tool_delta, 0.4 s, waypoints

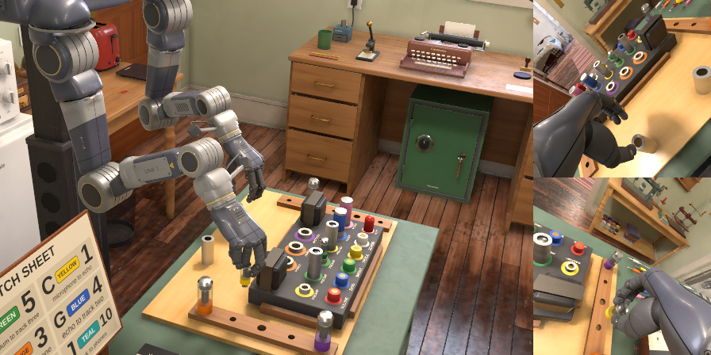R 3 763 1081, 0 100 0, 77 0 -64, 14, tips 15 31 124, 24 59 126, 6 61 125, -10 40 61, -21 40 56. L -14 797 1443, 0 100 -1, -80 1 59, 41, tips 15 -19 124, 24 -75 125, 6 -75 125, -10 -40 66, -21 -39 59. Base. Camera 1754, 3 46 89, 100 -6 0

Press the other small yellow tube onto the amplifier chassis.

R574540468501500489487t502511497i499493498m499494498r500501495l500501497 L501512512499500500500t500500500i500500500m500500500l500500500 B500500500
